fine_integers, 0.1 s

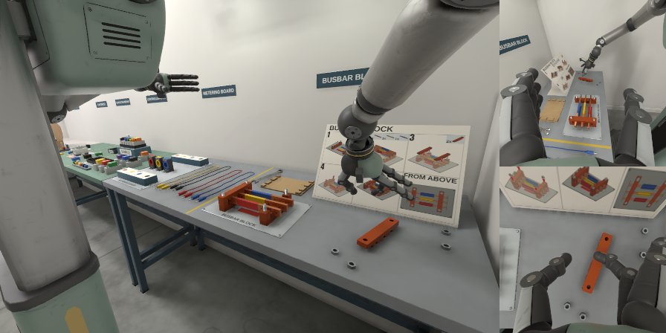R 485 -419 122, 51 -2 -86, 13 -99 9, 33, tips 0 -26 145, 23 101 131, 0 25 146, -23 103 129. L 388 192 448, 14 -98 -15, -98 -12 -14, 126, tips 0 76 145, 23 -74 147, 0 -74 147, -23 -74 147. Base. Camera -150 -531 387, 75 60 -29, 61 -79 -7
48531,-41881,12237,29695,2291,8060,3331,0,-2647,14456,2303,10063,13100,0,2454,14644,-2303,10288,12868,38820,19155,44814,13659,-13637,13206,12610,0,7575,14485,2303,-7409,14653,0,-7409,14653,-2303,-7409,14653,0,0,0

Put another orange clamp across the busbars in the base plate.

48707,-44371,11076,29085,-279,8408,3364,0,-2690,14443,2303,10303,12866,0,2429,14638,-2303,10289,12852,38808,19144,44792,13665,-13635,13202,12610,0,7576,14485,2303,-7410,14652,0,-7410,14652,-2303,-7410,14652,-7,9,0
